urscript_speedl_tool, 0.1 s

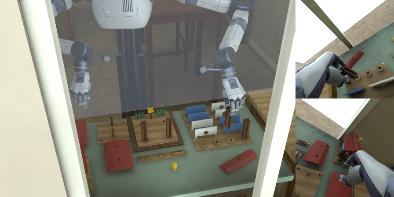R -287 865 1203, 0 100 0, -7 0 -100, 11, tips 15 28 125, 15 65 125, 6 43 74, -10 40 66, -21 39 59. L 300 903 1177, 0 100 0, -29 0 96, 6, tips 13 -34 124, 18 -66 124, 6 -44 74, -10 -40 66, -21 -39 60. Base. Camera 1066, -2 57 82, 100 4 0

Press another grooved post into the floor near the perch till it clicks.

speedl(in_tool([0.000, 0.000, 0.000, 0.00, 0.00, 0.00]), a=5) # right
rq_move(226) # right
set_thumb([0.000, 0.000, 0.000]) # right
set_index([0.000, 0.000, 0.000]) # right
set_middle([0.000, 0.000, 0.000]) # right
set_ring([0.000, 0.000, 0.000]) # right
set_little([0.000, 0.000, 0.000]) # right
speedl(in_tool([0.198, 0.130, -0.007, 0.00, 0.00, 0.00]), a=5) # left
rq_move(255) # left
set_thumb([0.000, 0.000, 0.000]) # left
set_index([0.000, 0.000, 0.000]) # left
set_middle([0.000, 0.000, 0.000]) # left
set_ring([0.000, 0.000, 0.000]) # left
set_little([0.000, 0.000, 0.000]) # left
set_base([0.000, 0.000, 0.00])
